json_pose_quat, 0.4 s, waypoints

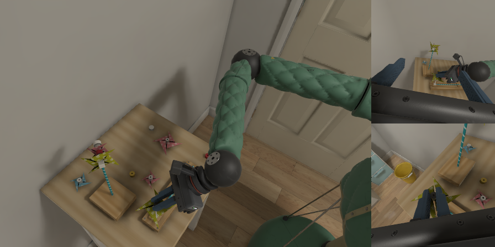R 724 242 125, 64 41 -65, 55 -84 0, 13. L 549 407 342, 88 -43 -19, -44 -90 -1, 110. Camera 623 473 782, 14 -61 -78, -94 -32 8
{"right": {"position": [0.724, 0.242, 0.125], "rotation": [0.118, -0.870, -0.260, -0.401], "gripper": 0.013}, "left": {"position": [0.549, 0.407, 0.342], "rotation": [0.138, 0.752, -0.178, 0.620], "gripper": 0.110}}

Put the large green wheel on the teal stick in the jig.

{"right": {"position": [0.724, 0.242, 0.122], "gripper": 0.003}, "left": {"rotation": [0.138, 0.751, -0.178, 0.620]}}
